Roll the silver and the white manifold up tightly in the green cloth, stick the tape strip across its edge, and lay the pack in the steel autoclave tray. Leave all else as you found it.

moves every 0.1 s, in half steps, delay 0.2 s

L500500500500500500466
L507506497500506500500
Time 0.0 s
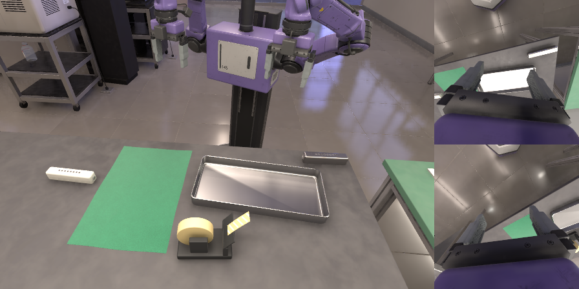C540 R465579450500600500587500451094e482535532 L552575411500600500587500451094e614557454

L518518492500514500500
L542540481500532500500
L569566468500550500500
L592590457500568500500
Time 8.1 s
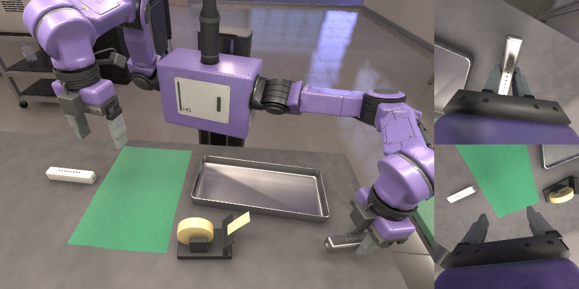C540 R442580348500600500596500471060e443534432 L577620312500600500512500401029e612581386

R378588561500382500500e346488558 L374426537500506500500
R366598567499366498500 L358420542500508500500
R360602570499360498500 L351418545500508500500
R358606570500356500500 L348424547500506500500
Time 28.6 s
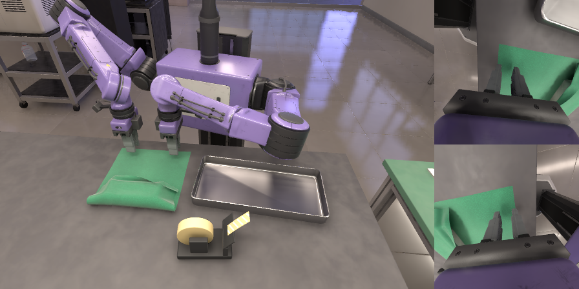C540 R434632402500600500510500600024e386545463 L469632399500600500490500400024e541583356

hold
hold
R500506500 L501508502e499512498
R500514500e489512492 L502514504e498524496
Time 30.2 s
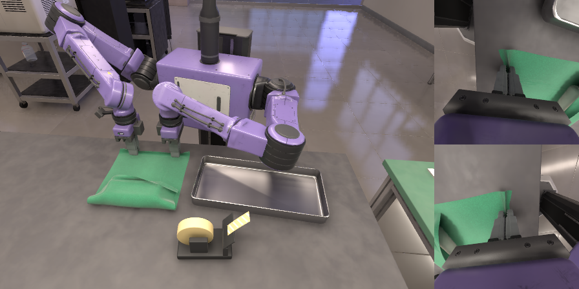C540 R434637401500600500510500599002e383550459 L469637399500600500490500400002e540590356

L499506487
hold
hold
hold
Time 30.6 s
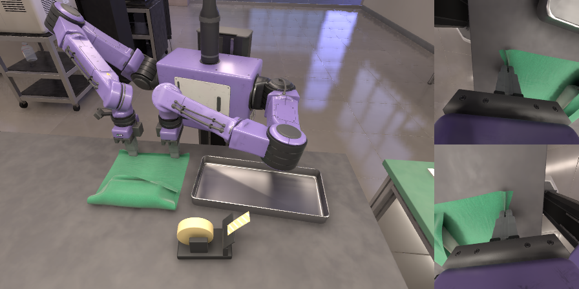C540 R434637400500600500510500599002e383550458 L469637398500600500490500400002e541590355

R499492494 L499494494
R500478491 L499482489
R499450483e494504507 L499456483
R497420475502500499500e497502508 L499428478502500499500
R496396462504500500500 L498404468504500500500
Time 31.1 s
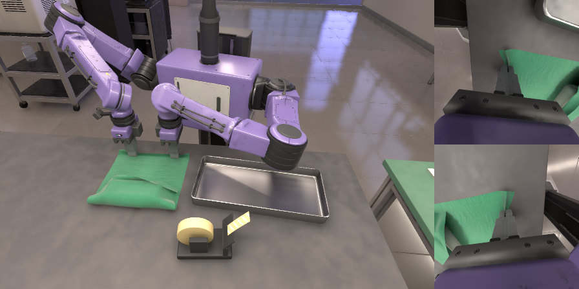C540 R434633398500600500510500600002e383549458 L469634396500600500490500400002e542589355

R494384445508500498500 L495392456506500499500
R494382426513500499500 L495388436508500498500
R494386406514498498500 L493388419513500499500
R491402387515498500500 L492398402513500499500
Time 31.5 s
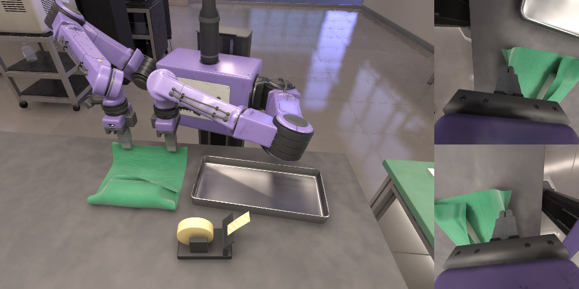C540 R433617390500600504510496599002e385547457 L468619389500600503490503401002e544581356

R489420373515498500500 L490412388515500500500
R488446360517500499500 L488432375515500500500
R487472354517500499500 L488452366517500499500
R486500352519500498500 L489476362517500499500
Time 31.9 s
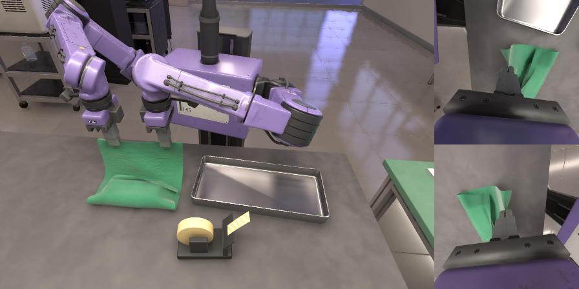C540 R432605375501599512509488599002e396543444 L467607375501600510490510401002e547573358

R487524358519500498500 L489498362517500499500
R487550372519500498500 L488522366517500499500
R488570384517500499500 L488542375517500499500
R488588404517500499500 L490562390516500497500
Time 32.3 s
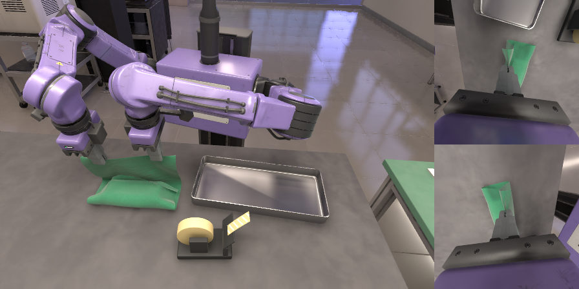C540 R430606354503598522509478597002e408548423 L465604355502598519490519402002e544570360

R490596421515500500500 L491578405516500497500
R493600442513500500500 L492590422514500498500
R494598459512500501500 L495594436514500498500
R495590476 L497594451511500499500
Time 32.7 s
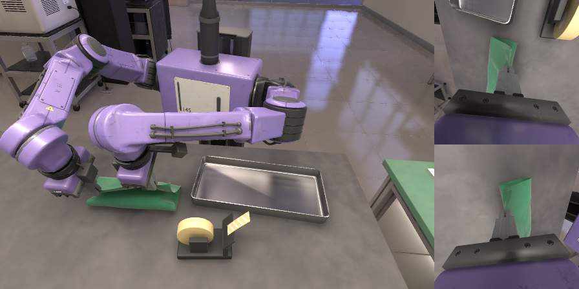C540 R428620340504595531509469594002e417562407 L463615339503596529491529405002e537575359

R498578490 L497590466508500498500
R499560498 L498582481
R500542504 L499572494504500498500
L501556502
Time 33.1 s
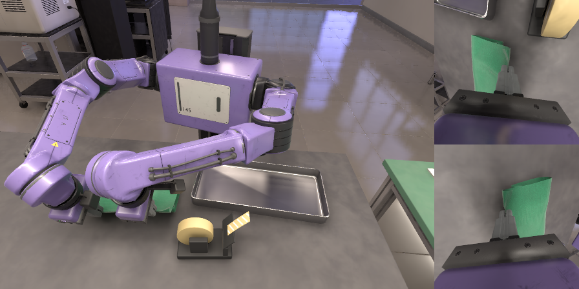C540 R428632338504594534509466594002e420571402 L463628333503594533491534406002e533582359

L500540504
L500524504
R500502500502500499522 L499512503500500500522
hold
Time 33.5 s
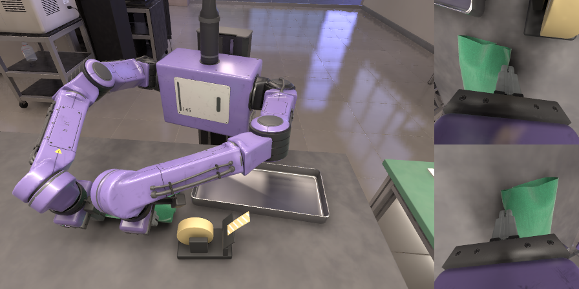C540 R428634338503594534509466594002e419572403 L463634334503594534491534406002e533586358

hold
hold
R500500500498500501500 L500500500498500501500
R499502494490500502500 L499502494489500501500
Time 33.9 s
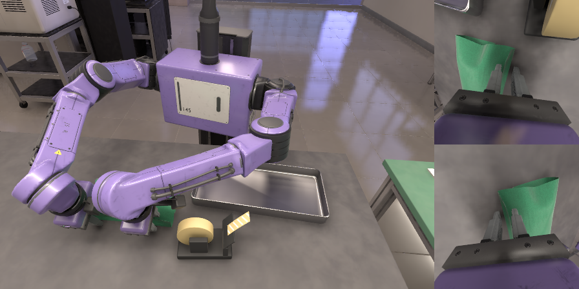C540 R428634338504594534509466593024e419573402 L463634334503594534491534406024e533586358

R498504486478500504500 L500504485478500501500
R495508469459500506500 L499508470460500503500
R496508458443500507500 L498508457445500506500
R497506455443500505500 L497506455443500507500
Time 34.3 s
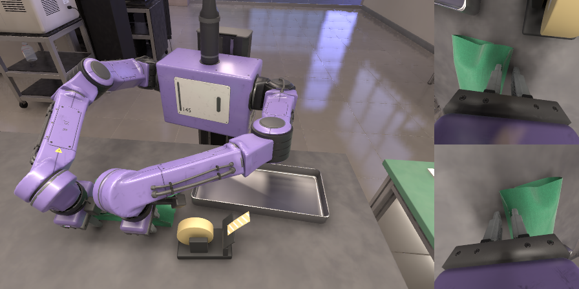C540 R427635336501597523510477597024e416570404 L463635331503597523491523403024e535586357

R502500462450500501500 L496502462450500506500
R502498475465500501500 L495500476467500504500
R502500486
hold
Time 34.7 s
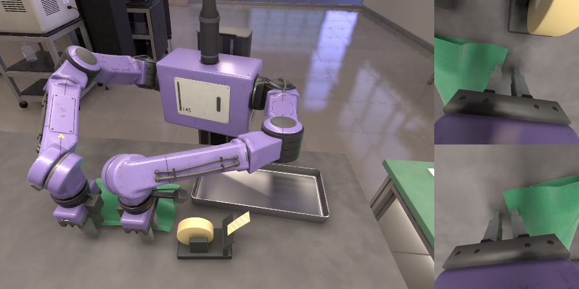C540 R427636330500600499510501600024e407565410 L462636326500600499490499400024e540585356

R501500497
hold
hold
R499488498 L501488497
R501476497 L504470494500502500500
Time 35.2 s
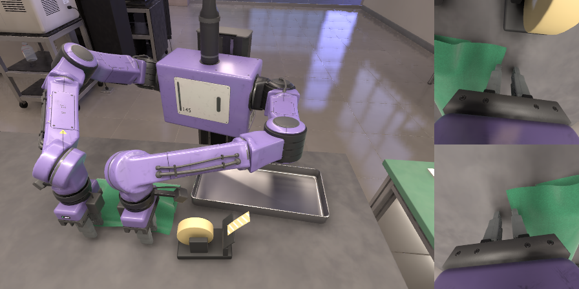C540 R427636330500600496510504599024e406564411 L462636325500600497490497401024e541585356

R509452505e512474507 L510438489499508503500
R522434518502500499500 L520404486500516504500
R541426549 L536376488500526509500
R561430580504500500540 L553358491499538512512
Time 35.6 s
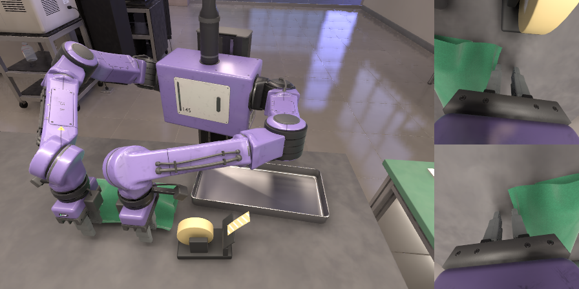C540 R429629330500600497510503599024e407562412 L463627324498600497486496401024e542581357

R576448606504500500540 L577364495497554517500
R582466619506500499540 L599378496495570522500
R575488609504500500534 L627406494489586527500
R562502590504500500500 L646428491484600532500
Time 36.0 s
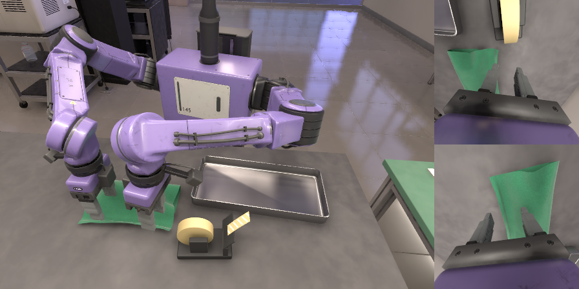C540 R437622343500600498510502599068e406553420 L472609323491599497465493406036e552572358

R541512560 L659450492478610534500
R525514535 L666464491473614537500
R511512515 L668478490467614538500
L662490493462608537500
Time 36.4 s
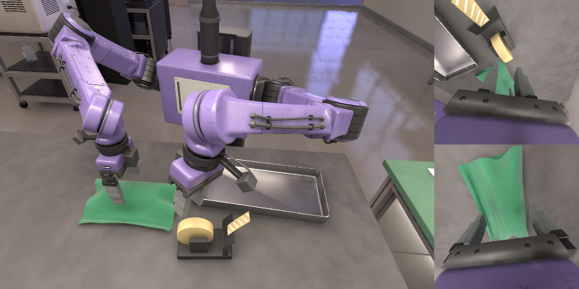C540 R446623354499600499510501600094e404549425 L497599321469595498422473443036e578574362

L641506494462594533500
R501502502 L608518496468574526500
L567524497477550517500
L532522498
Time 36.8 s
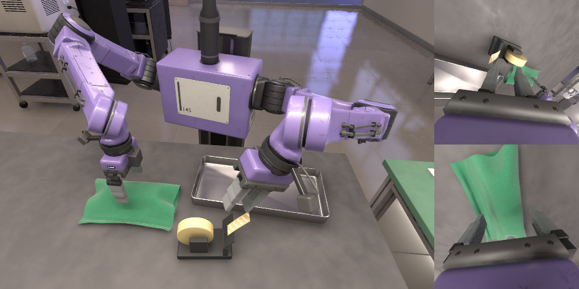C540 R446623354500600500510500600094e404550424 L518600320453588499412453490036e600582372

L511516499494514505500
hold
hold
hold
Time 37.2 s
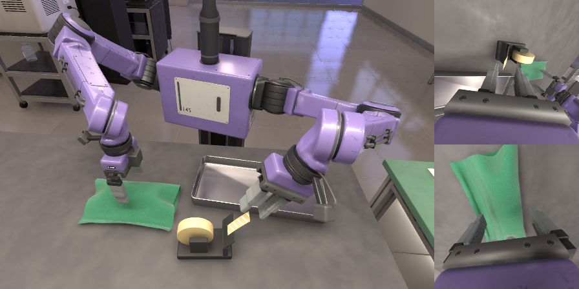C540 R446623354500600500510500600094e404550424 L520602320450587500413450500036e603585375

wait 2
R499508498 L497506499
R499516498 L495514498500498500500
R498532496 L488530497
R498544496 L480542496
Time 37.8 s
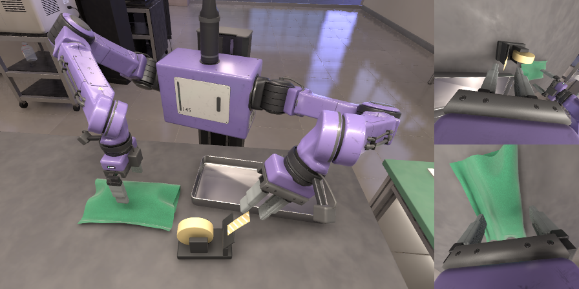C540 R446624354500600500510500600094e404550424 L520603320450586500414450500036e604585375

R498554496 L474552497500498500500e497522493
R499556498 L472554497
R500548500 L476546500
R500536500 L482534500
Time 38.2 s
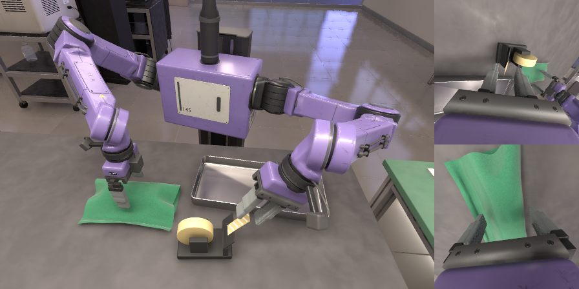C540 R446630354500600500510500600094e403552422 L517608319450586499414450499036e603587374

R501522502 L487520501
L494510501
hold
R500502500500500500460 L500502500500500500464
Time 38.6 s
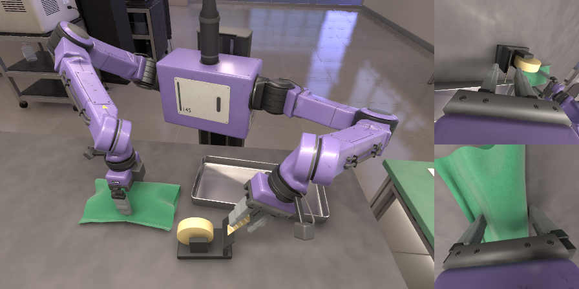C540 R446635354500600500510500600094e403554421 L515613319450586499414450499036e603589374

R500500500500500500460 L500500500
R500500500500500500460
R500500500500500500490
R500502500500500500490
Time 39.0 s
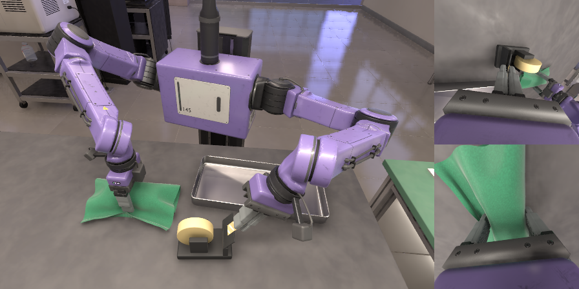C540 R446636354500600500510500600062e403554421 L515614319450586499414450499006e603589374

R500502500500500500490
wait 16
R500492500 L496496500
R500478500499498498500 L491492500
R505456496499492489500 L482482500
R511432490499482478500 L476468500
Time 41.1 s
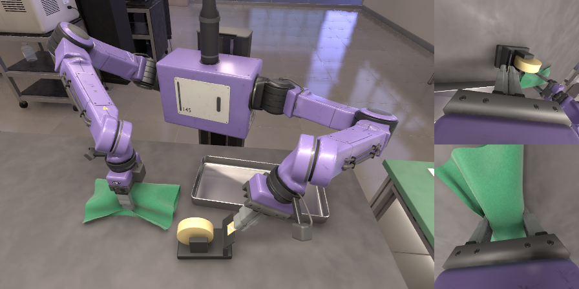C540 R446635354500600500510500600062e403554421 L514614319450586499414450499006e602589373

R521416484494466459500 L470444503501498502500
R530406475490450441500 L467418504501498506500
R538404469483438426500 L454388510504496518500
R541400465476432416500 L438366518505496529500
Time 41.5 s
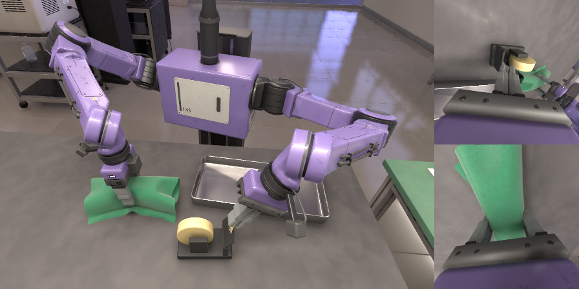C540 R449623351520598500493502600062e398555423 L510606319449586499414449498006e599586371

R542402463466432412500 L422350523508494540500
R541400461459434411500 L412338528510494550500
R540400462450440411500 L406332531513494556500
R538398463444446409500 L403328534514494558500
